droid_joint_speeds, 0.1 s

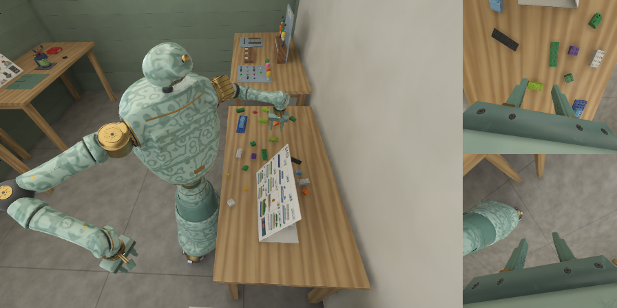R joints 67 93 -92 125 -128 79 164, 282 -432 223, 0 0 -100, 48 -88 1, 50. L joints -44 37 53 115 99 -120 -32, 145 559 198, 0 -2 -100, -81 -59 1, 49. Torso joints 437. Base. Camera 733 -282 1087, -52 42 -74, 66 75 -3

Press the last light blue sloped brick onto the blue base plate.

[0.00, -0.02, 0.00, -0.04, 0.02, 0.00, -0.02, 0.55, 0.04, 0.31, -0.11, -0.02, 0.15, 0.00, 0.29, 0.56, 0.000, 0.000, 0.000, 0.00]
